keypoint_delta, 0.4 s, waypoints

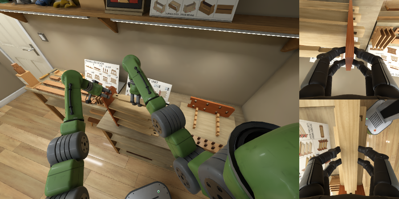R -60 530 467, 9 100 -4, -38 0 -93, 37, tips 18 -26 146, 18 27 146, -18 28 146, -18 -26 146. L -290 538 533, 28 85 44, -93 12 36, 9, tips 18 13 145, 18 -12 145, -18 -13 146, -18 12 146. Base. Head -18 48. Camera 1654, 0 74 67, 100 0 0

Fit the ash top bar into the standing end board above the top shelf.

R492501498494500485505500512t501527488i500459480m500460481r500540480 L501519503509503490492504497t501474486i500538476m500538475r500463476 B500500500
